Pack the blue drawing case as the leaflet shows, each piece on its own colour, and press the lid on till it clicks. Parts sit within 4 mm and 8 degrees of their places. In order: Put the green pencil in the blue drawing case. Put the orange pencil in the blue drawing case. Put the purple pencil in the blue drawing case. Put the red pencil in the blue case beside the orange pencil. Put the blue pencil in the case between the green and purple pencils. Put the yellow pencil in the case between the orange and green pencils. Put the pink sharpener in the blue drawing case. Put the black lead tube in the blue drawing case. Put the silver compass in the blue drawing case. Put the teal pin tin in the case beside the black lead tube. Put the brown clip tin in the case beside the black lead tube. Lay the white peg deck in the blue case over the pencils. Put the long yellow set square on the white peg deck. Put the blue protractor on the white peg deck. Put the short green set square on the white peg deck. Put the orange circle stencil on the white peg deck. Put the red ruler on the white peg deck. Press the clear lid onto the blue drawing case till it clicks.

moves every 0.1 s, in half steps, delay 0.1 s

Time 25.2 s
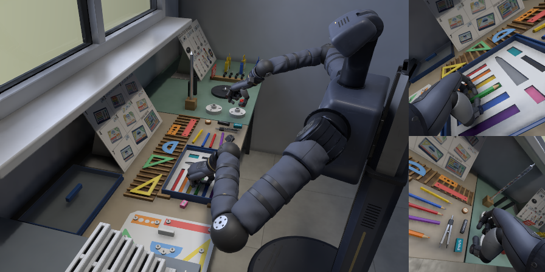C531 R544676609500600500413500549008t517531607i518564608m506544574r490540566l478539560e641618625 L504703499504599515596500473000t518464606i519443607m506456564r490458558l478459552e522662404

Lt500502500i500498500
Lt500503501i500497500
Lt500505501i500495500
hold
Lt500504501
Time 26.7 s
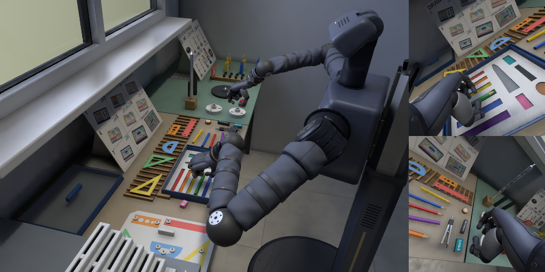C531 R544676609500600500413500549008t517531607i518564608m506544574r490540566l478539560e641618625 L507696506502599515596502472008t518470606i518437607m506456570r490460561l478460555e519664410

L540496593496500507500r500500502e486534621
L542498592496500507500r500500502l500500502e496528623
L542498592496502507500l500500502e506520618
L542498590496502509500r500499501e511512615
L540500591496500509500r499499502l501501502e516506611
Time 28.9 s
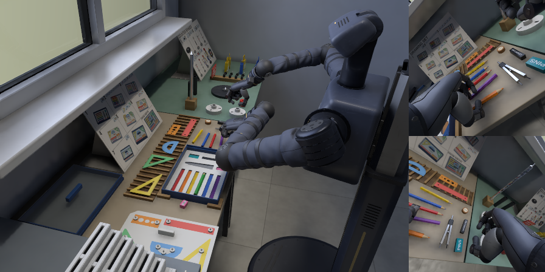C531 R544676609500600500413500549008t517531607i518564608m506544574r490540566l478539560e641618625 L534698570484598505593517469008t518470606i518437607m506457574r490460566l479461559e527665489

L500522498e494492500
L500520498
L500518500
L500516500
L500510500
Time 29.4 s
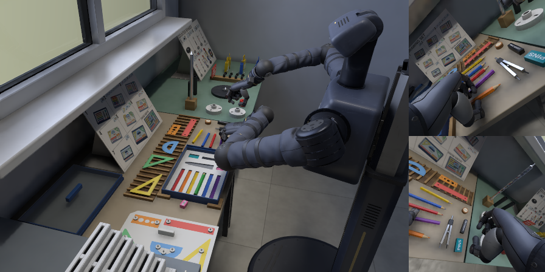C531 R544676609500600500413500549008t517531607i518564608m506544574r490540566l478539560e641618625 L534703570484598505593517469008t518470606i518437607m506457574r490460566l479461559e526664488

hold
L500504500
R500500500
Lt500500501
hold
Lt500501501
Lt500497501i500504501
Lt500496501
Li500505500
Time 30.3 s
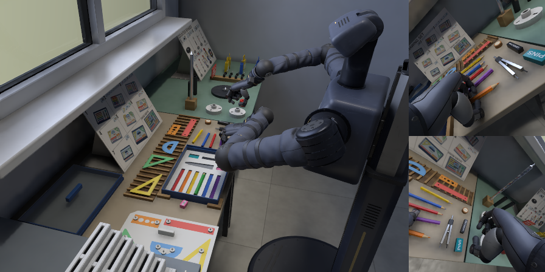C531 R544676609500600500413500549008t517531607i518564608m506544574r490540566l478539560e641618625 L535704570484599506593517469007t517469606i518437608m506457574r490460566l479461559e527664488

L498504499t500497500i501506499
Li501506500
Lt500502500i500501500
Lt500500499i500502498m500500499r500499499l500500499
Lt500498498i500502497m500500497r500500497l500500497
hold
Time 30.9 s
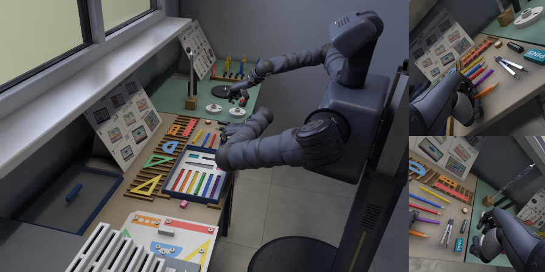C531 R544676609500600500413500549008t517531607i518564608m506544574r490540566l478539560e641618625 L534704570484599506593517469001t517466606i518443608m506457574r490460566l479461559e527664488

L500494498t501497499i501503499m500500497r500500497
L500484498i501504499m500500497r500500497l501499498
L497466495t500498500m500500497l501499498
L490452486i500504499m500500497r500500497l501499498e472466497
L471454458501498496500t500497499m500500497r500500497l500500498e449460470
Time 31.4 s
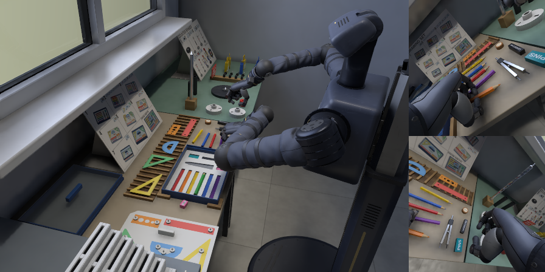C531 R544676609500600500413500549008t517531607i518564608m506544574r490540566l478539560e641618625 L534701569484598506593517469000t518465605i519444608m507457569r490460562l479460555e526663488

L451468428502498493500t500496499m500500497r500499497l500499498e439476433
L440482412502498491500e443492407
L439492408502498491500e453498398
L439498408502498491500i501505497m500499499r500499499e460498393
L440500410500498492500e468494391
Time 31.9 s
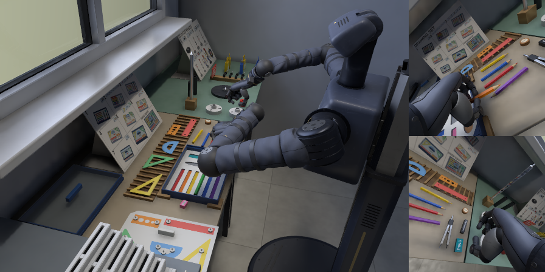C531 R544676609500600500413500549008t517531607i518564608m506544574r490540566l478539560e641618625 L522693550489599507595513471000t518465606i518444608m507457565r490459558l479459553e511658469

L440498410500496492500e476488389
L439498408502496493500e483484385
L439500408502498493500e490480383
L440498410502498491500e501480384
L440500412502498491500e514482387
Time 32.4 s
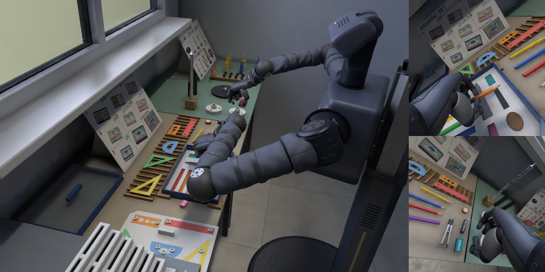C531 R544676609500600500413500549008t517531607i518564608m506544574r490540566l478539560e641618625 L505693525496600509596506473000t518465606i519444608m507456564r490459558l479459553e505654437

L443504415500498494500
L451512428501498496500
L463522445503498495500
L477528469
L490528486
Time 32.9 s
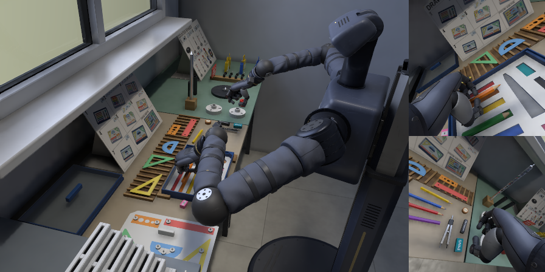C531 R544676609500600500413500549008t517531607i518564608m506544574r490540566l478539560e641618625 L491695505502599511597500475000t518465606i519444608m507456564r490459558l479459553e510649412

L499518496
hold
hold
hold
hold
L500502500498498500500
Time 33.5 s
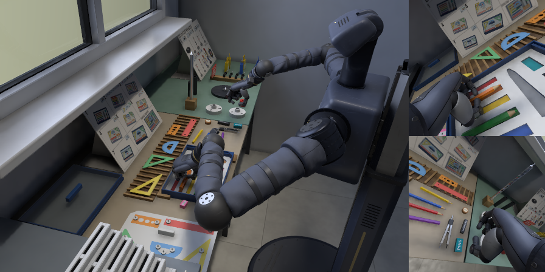C531 R544676609500600500413500549008t517531607i518564608m506544574r490540566l478539560e641618625 L490699503503599511597500475000t518465606i519444608m507456564r490459558l479459553e512650410

L500504500496496499500
L500508500496496499500
L500512500
L500512500498500500500
L500510500
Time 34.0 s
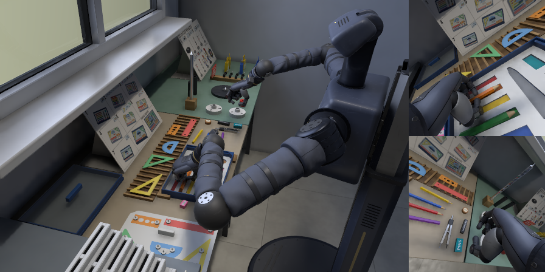C531 R544676609500600500413500549008t517531607i518564608m506544574r490540566l478539560e641618625 L490701503503600508597499477000t518465606i519444608m507456564r490459558l479459553e511651411

L500506500
hold
hold
Lt500498499i500502499
Lt500501500i500501500
Lt500502500i500498500
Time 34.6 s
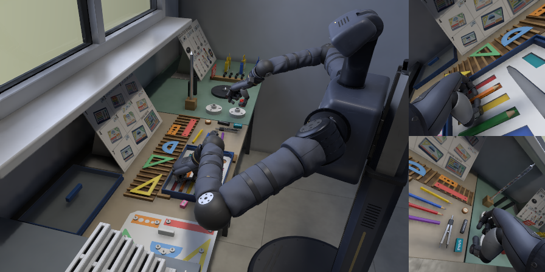C531 R544676609500600500413500549008t517531607i518564608m506544574r490540566l478539560e641618625 L490702503502600508597500477000t518465606i519444608m507456564r490459558l479459553e511652412

Lt500503500i500497500
Lt500504501i499495500
Lt500503500
Lt500501500i499497500
Li500498500
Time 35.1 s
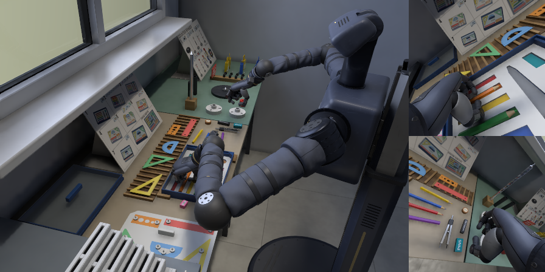C531 R544676609500600500413500549008t517531607i518564608m506544574r490540566l478539560e641618625 L490702503502600508597499477007t518470606i518439608m507456564r490459558l479459553e511652412

Lt500499500i500498500
hold
L500496500
L500488500
L496472493i500499500m500501503r500500502l500500502
L489454480m500501506r500501504l500501504
L477446460498500500500m500500506e501458463
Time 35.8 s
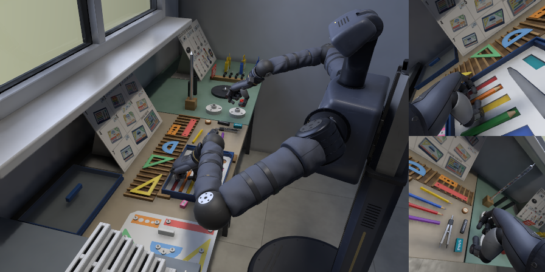C531 R544676609500600500413500549008t517531607i518564608m506544574r490540566l478539560e641618625 L490699502502600508597500477007t518469606i518438608m507456565r490459558l478459553e511650411

L465448435496500501500m500500506l500500503e512448441
L457454420496500501500r500500502l500500502e524448432
L454458417496500501500m500500503r500500502
L453458415496500501500r500500502l500500501
L451458415496500501500r500500502l500500501
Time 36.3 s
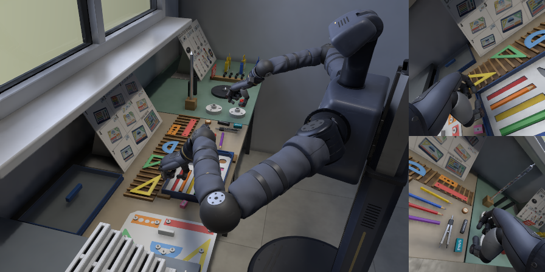C531 R544676609500600500413500549008t517531607i518564608m506544574r490540566l478539560e641618625 L480686485501600505597500477007t518469606i518437608m507457573r490460563l478460558e516638396

L452458417496502501500r500500502
L454458419496502501500r500500502
L458462424496500501500l501501501
L465468437496500501500
L473476451
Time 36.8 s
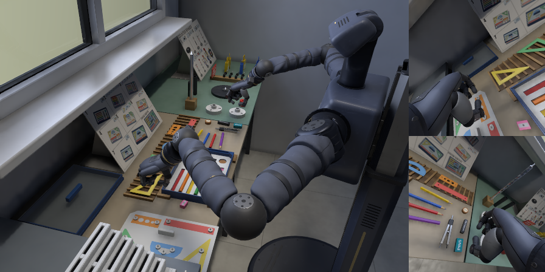C531 R544676609500600500413500549008t517531607i518564608m506544574r490540566l478539560e641618625 L467675462500600502597500477007t518469606i518437608m507456574r490460566l478460559e526627382

L481482468498500500500
L489490480
hold
hold
hold
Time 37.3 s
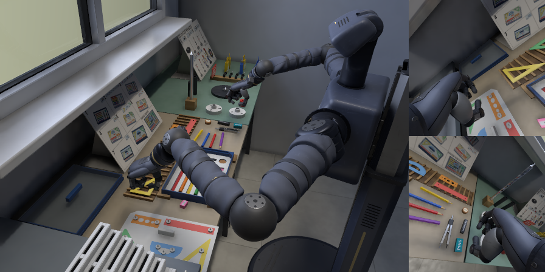C531 R544676609500600500413500549008t517531607i518564608m506544574r490540566l478539560e641618625 L463671454500600500597500476007t518469606i518437608m507456574r490460566l479461559e529624379

hold
hold
L500502500
hold
hold
L502500500
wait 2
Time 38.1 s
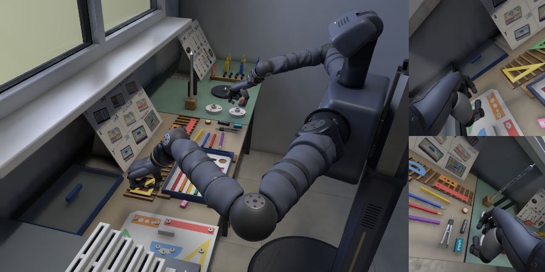C531 R544676609500600500413500549008t517531607i518564608m506544574r490540566l478539560e641618625 L463671454500600500597500476007t518469606i518437608m507456574r490460566l479461559e529624379

R500500498
R498504490496500499500
R497508480490498501500
R496512470484498500500
R496514460479498499500
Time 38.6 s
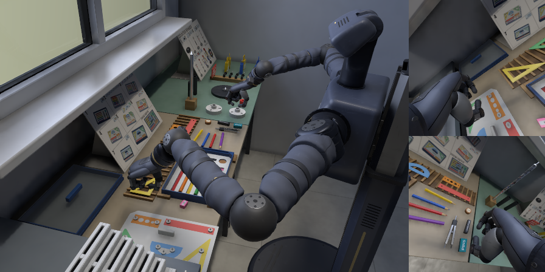C531 R543677606500600495413502548008t517531607i518564608m506544574r490540566l478539560e641618625 L463671454500600500597500476007t518469606i518437608m507456574r490460566l479461559e530624379

R494514452473498501500
R491514442469498502500
R491514432463498501500
R491512424457498501500
R491508418452500500500
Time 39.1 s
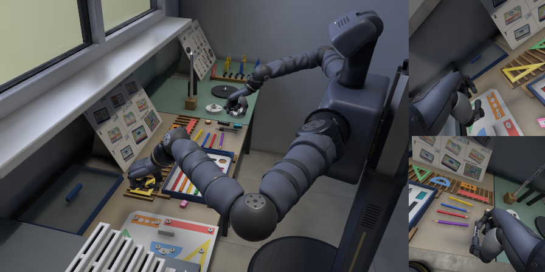C531 R541681588500594466412516544008t517531607i518564608m506544574r490540566l478539560e638621625 L463671454500600500597500476007t518469606i518437608m507456574r490460566l479461559e530624379

R490500412448504499500
R489492408444506498500
R486486406439508497500e479514499
R485478409435512496500
R481468416431516495500
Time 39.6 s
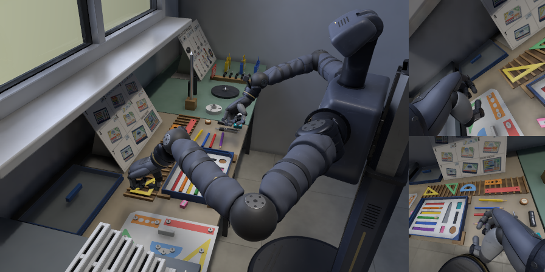C531 R538678562498564423414539534008t517531607i518564608m506544574r490540566l478539560e633625625 L463671454500600500597500476007t518469606i518437608m507456574r490460566l479461559e530624379

R477462425428522492500
R469458436427526488500e480532495
R464456449424530486500e482532494
R458456465424534484500e482534492
R450460484425538480500e483536492
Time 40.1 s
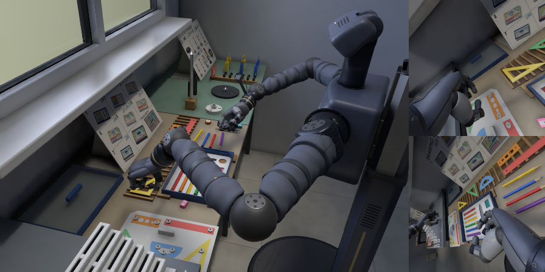C531 R528664543479501402426565517008t517531607i518564608m506544574r490540566l478539560e627633623 L463671454500600500597500476007t518469606i518437608m507456574r490460566l479461559e530624379

R443466504424542476500e481538488
R439470520425546474500
R435476537429550471500
R433478552429554471500
R432480565432556470500e472520489
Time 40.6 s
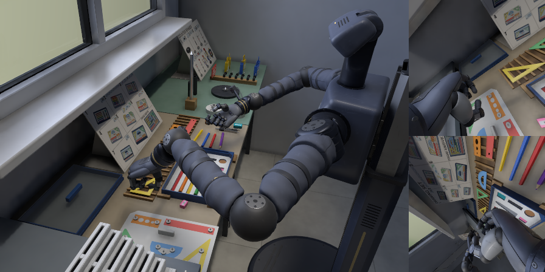C531 R510654549436453440447584491008t517531607i518564608m506544574r490540566l478539560e622643620 L463671454500600500597500476007t518469606i518437608m507456574r490460566l479461559e530624379

R436482572434556469500e468512490
R445484576438556466500e466504490
R456486577442556465500e465496492
R467492574444554465500e463490493 L500500500
R481500569445552463500e465490492
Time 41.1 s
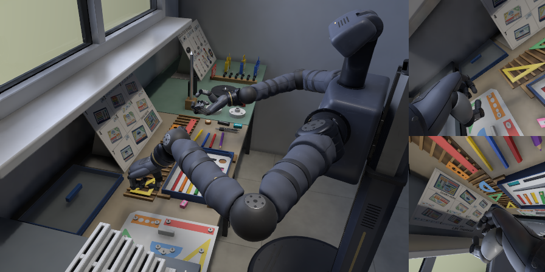C531 R494650573408463512461585464008t517531607i518564608m506544574r490540566l478539560e613645618 L463671454500600500597500476007t518469606i518437608m507456574r490460566l479461559e530624379

R493512560446548460500
R506524548446544458500
R516532537447542456500e473492492
R525538525447538456500e477498491
R532544512447532456500e483504492
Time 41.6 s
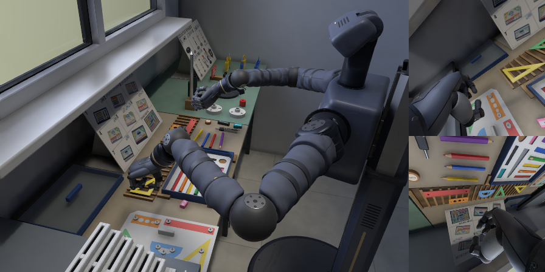C531 R495658588419517556472572437008t517531607i518564608m506544574r490540566l478539560e605642616 L463671454500600500597500476007t518469606i518437608m507456574r490460566l479461559e529624379

R536540505449528455500e483502492
R540536496452524457500e486502493
R542528487452520459500e488504493
R543520481455518460500
R542512477457514461500
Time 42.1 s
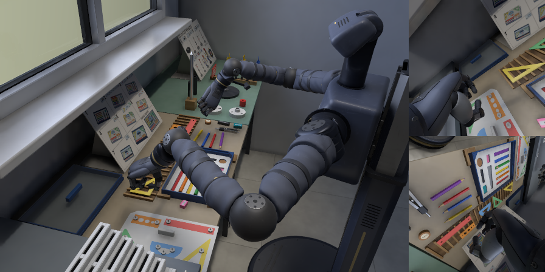C531 R507670587452571551479547414008t517531607i518564608m506544574r490540566l478539560e602643614 L463671454500600500597500476007t518469606i518437608m507456574r490460566l479461559e529624379

R539504475460510465500
R537498474463508468500
R535492475466506472500
R531488477471504474500
R528486480473502476500
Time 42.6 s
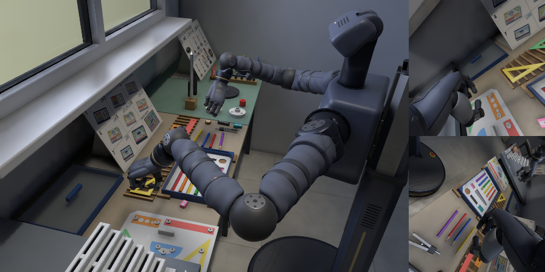C531 R518671579481595523482520404008t517531607i518564608m506544574r490540566l478539560e600644613 L463671454500600500597500476007t518469606i518437608m507456574r490460566l479461559e529624379

R525484483476500479500
R521484486480500485500
R518486489482500488500
R513488493487500489500e494510493
R509492494492498492500e492508494
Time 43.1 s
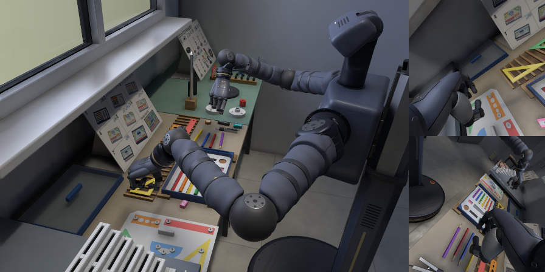C531 R525667575497600503483503401008t517531607i518564608m506544574r490540566l478539560e599644612 L463671454500600500597500476007t518469606i518437608m507456574r490460566l479461559e529624379

R505496497495498495500
hold
hold
hold
R500500498
Lt500501502i499498503
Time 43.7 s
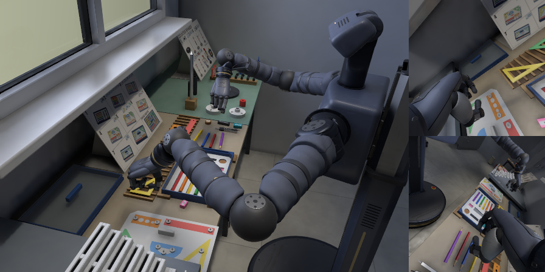C531 R526666574500600500484500401008t517531607i518564608m506544574r490540566l478539560e598645612 L463671454500600500597500476007t518469606i518437608m507456574r490460566l479461559e529624379

Lt500510511i497488513
Lt500525517i497472517
Lt499535515i498463512
Lt498531507i500474504
Lt498519500i501486499
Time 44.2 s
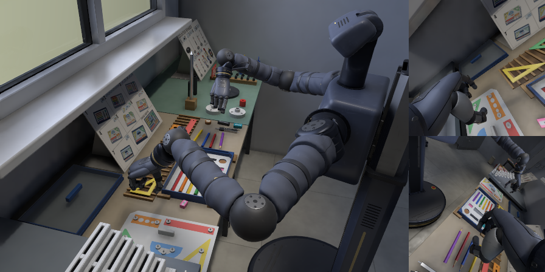C531 R526666574500600500484500401008t517531607i518564608m506544574r490540566l478539560e598645611 L463671454500600500597500476044t517492624i514409625m507456574r490460566l479461559e529624379

Lt499509498i501495499
hold
Lt500499500i500501500
R500506500500492500500 Lt499489501i499509501
R500514500502478500500 Lt499488501i499512501
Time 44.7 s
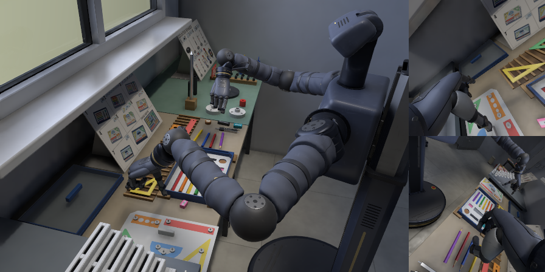C531 R526666574500600500484500401008t517531607i518564608m506544574r490540566l478539560e598645611 L463671454500600500597500476070t516511623i516396624m507456574r490460566l479461559e529624379

R500524500504460499500 Lt500487500i500510500
R500534498506444500500e464492480 Lt500489500
R500540498506436500500e465474486 Lt500488500i500507499
R501540498506434500500e465458491 Lt500486500i500510500
R502540500505432503500e466456490 Lt500488500i500511500
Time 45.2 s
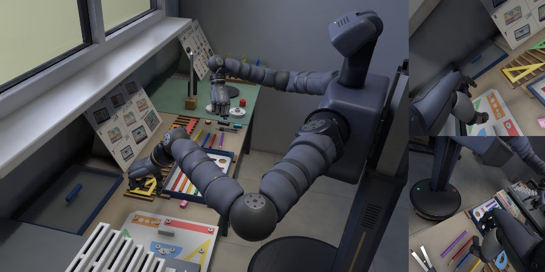C531 R526674573499600504525504403008t517531607i518564608m506544574r490540566l478539560e591643608 L463671454500600500597500476044t515492624i515411626m507456574r490460566l479461559e529624379

R500540500505434503500e468458488 Lt500490500i500512500
R500540500505434503500e469460485 Lt500492500i500512500
R502540500505434505500e471464485 L500498500t500501500i500503500
R502540500503434505500e471468483 Lt500502500i500502500
R502540500503436505500e480480485 Lt500500499i500502500
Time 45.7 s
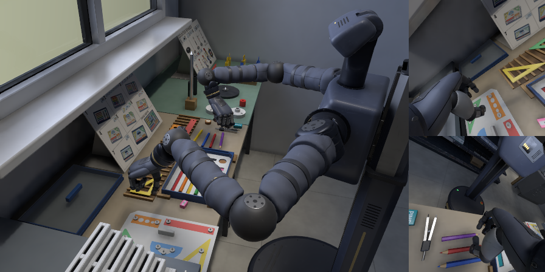C531 R526685573493600506578510438008t517531607i518564608m506544574r490540566l478539560e582632604 L463671454500600500597500476021t515478625i515428626m507456574r490460566l479461559e529624379

R500538500501442504500e481496484 Lt500495499i500507499m500500499r500500499l500500499
R500534500501450504500 Lt500495500i500504500m499500500r499500500l500501500
R500530500501466504500 Ll500500501
R502528500500482502500 Li500503499l501500500
R502518500 Lt500499500i500500499m500500501l501500500
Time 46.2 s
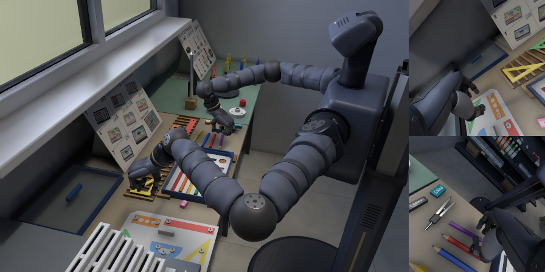C531 R526695573486599502598514483008t517531607i518564608m506544574r490540566l478539560e578631601 L463671454500600500597500476017t515476624i515432626m506456573r490460566l479461559e529624379

R500506500 Li500499500r501500500
R500500500500500500500
R500500500
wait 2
R500504500
R500510500
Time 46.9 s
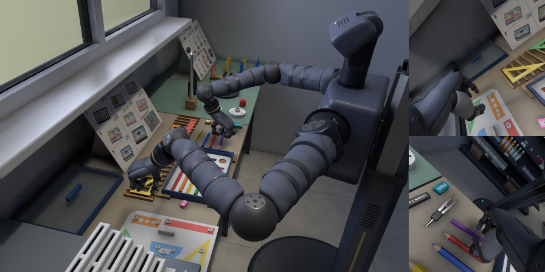C531 R526697573486599502598514486008t517531607i518564608m506544574r490540566l478539560e578632600 L463671454500600500597500476016t515475624i515431625m506457574r490460566l479461559e529624379

R500518500
R502522500
R502522501
R500520502
R500516500
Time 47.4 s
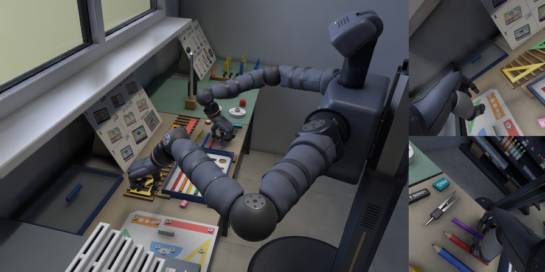C531 R526702573486599502598514486008t517531607i518564608m506544574r490540566l478539560e578634600 L463671454500600500597500476016t515475624i515431625m506457574r490460566l479461559e529624379

R500510500
R500506500
hold
hold
Rt500504500i500497501
Rt500505500i500496501 L500500500
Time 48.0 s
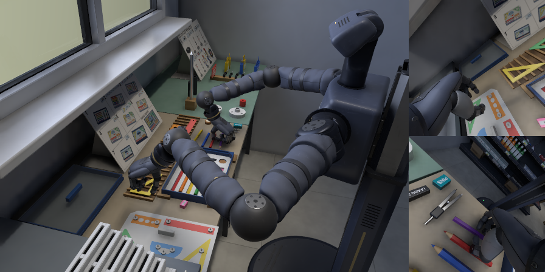C531 R526704573487599502598514486008t517531607i518563607m506544574r490540566l478539560e578636599 L463671454500600500597500476016t515475624i515431625m506457574r490460566l479461559e529624379

Ri500496501
Ri500496501
Ri500496501
Rt500497499i500500501
Rt501500498i500499499m500500499r500500499l501500499
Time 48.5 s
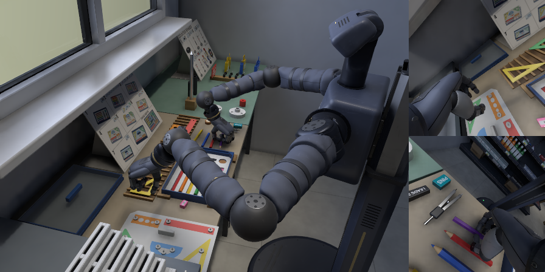C531 R526704573487599502598514486001t517535607i518558608m506544574r490540566l478539560e578636599 L463671454500600500597500476016t515475624i515431625m506457574r490460566l479461559e530624379

Rt501502498i500498499m500500497r500500497l501500497
R500502502t501504499i501497499
R500494502t500503499m500500497r500500497
R500484500t500503499i500497499m500500497r500500497l501500498
R500466498500504502500t500503499m500500497l501500498
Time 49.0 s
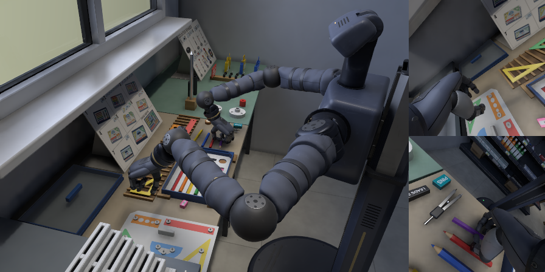C531 R526704573486599502598514486000t518535606i519557607m506544571r490540563l479539557e578636599 L463671454500600500597500476016t515475624i515431625m506457574r490460566l479461559e530624379

R499452490500512502500m500500497r500500497l500500498e502476508
R497454472502534501500i501496499m500500497r500500497l500501498e497476503
R494466454502554501500t500504499m500500497
R494482444502564501500r500501498l500501498
R494492444502566501500
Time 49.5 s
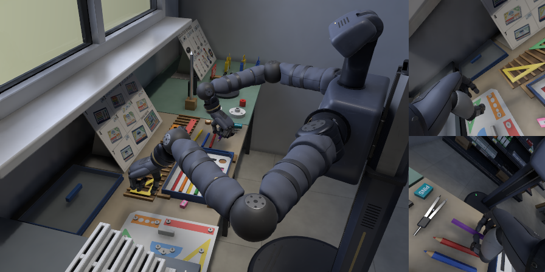C531 R526694568486599507591516463000t518535606i519556608m506544566r490540559l479540554e578631601 L463671454500600500597500476016t515475624i515431625m506457574r490460566l479461559e530624379

R494498444502568501500
R494500444502568501500t500504498m500501499r499501499l500501500e505506503
R494498444504566501500e502502501
R494498444504566501500e503500503 L500500500
R492498444502568501500e503500503
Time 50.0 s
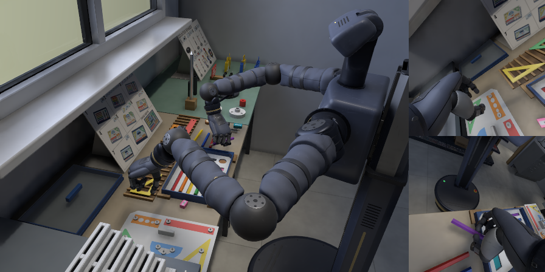C531 R524693552494598518551519416000t518535607i519556608m506544565r490541558l478541552e578633601 L463671454500600500597500476016t515475624i515431625m506457574r490460566l479461559e530624379

R492498446502568500500e500496502
R492498446504566499500
R493498448504566499500
R492498446501566498500
R492498446501568498500
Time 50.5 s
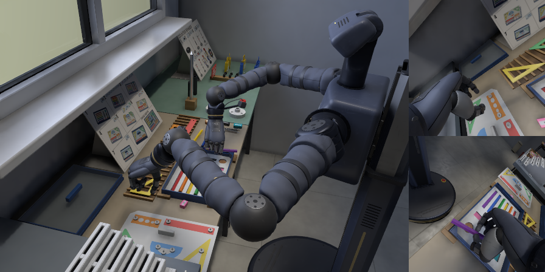C531 R522692537508597522491523403000t518535607i519556608m506545564r490541558l478541552e578632600 L463671454500600500597500476016t515475624i515431625m506457574r490460566l479461559e530624379

R493498448501568498500
R493498448501568498500e481484482
R492498446501566496500e478482479
R493498448501566496500e475484473
R493498448501568496500
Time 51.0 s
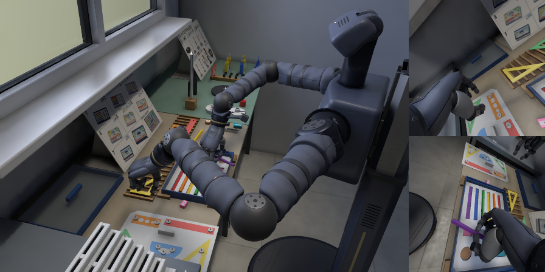C531 R521692522523596514436526428000t518535607i519556608m506545564r490541558l478541552e573629596 L463671454500600500597500476016t515475624i515431625m506457574r490460566l479461559e530624379

R493496448499568496500
R493498448499568496500
R495498450499568496500
R495500450497566497500
R496502452498564499500e473502451
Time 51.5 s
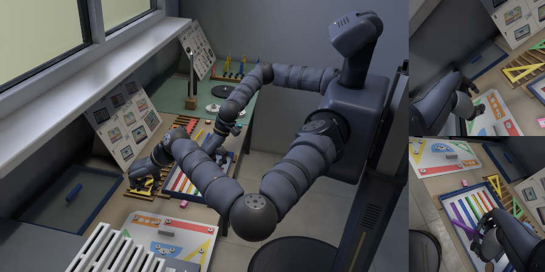C531 R519691507530595496406529480000t518535607i519556608m506545564r490541558l478541552e565628586 L463671454500600500597500476016t515475624i515431625m506457574r490460566l479461559e530624379

R498512459500556498500
R498522468500544498500e486532462
R499528480498526499500e495548474
R500526492e506552490
R500516498500502500500
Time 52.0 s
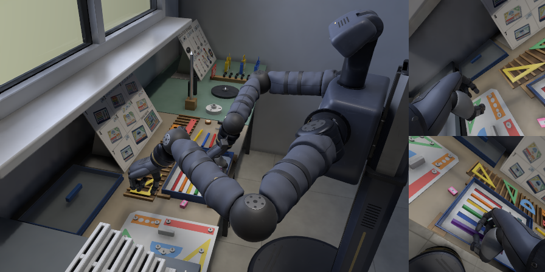C531 R518696496527594481408531523000t518535606i519556608m506545564r490541558l478541552e561637574 L463671454500600500597500476016t515475624i515431625m506457574r490460566l479461559e530624379

hold
hold
hold
hold
R501504504498500500500
